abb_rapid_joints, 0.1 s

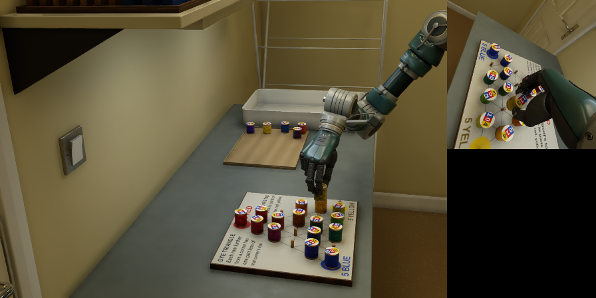R joints 22 29 -13 106 27 -79 13, 578 -208 116, 5 0 -100, 99 12 5, 25, tips 14 27 124, 24 67 125, 7 67 126, -10 43 56, -22 42 51. Torso joints 791. Base. Camera 1589 512 708, -64 -68 -37, -72 69 -4
MoveAbsJ [21.8,29.4,-13.1,105.6,27.0,-78.9,12.6], vmax, fine, tool0;
g_MoveTo 25.2;
Set_thumb [14.4,27.0,124.0];
Set_index [23.8,66.8,125.3];
Set_middle [6.7,67.5,125.6];
Set_ring [-10.1,43.4,55.6];
Set_little [-21.8,41.6,51.2];
Set_torso [790.7];
Set_base [0.0,0.0,0.0];

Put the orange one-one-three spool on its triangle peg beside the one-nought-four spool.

MoveAbsJ [21.3,29.5,-13.1,105.1,26.9,-78.0,12.3], vmax, fine, tool0;
g_MoveTo 10.6;
Set_thumb [16.3,39.9,120.0];
Set_index [22.9,60.2,123.1];
Set_middle [5.9,60.6,122.8];
Set_ring [-10.3,43.7,55.3];
Set_little [-21.4,41.6,51.2];
Set_base [0.1,0.1,0.0];
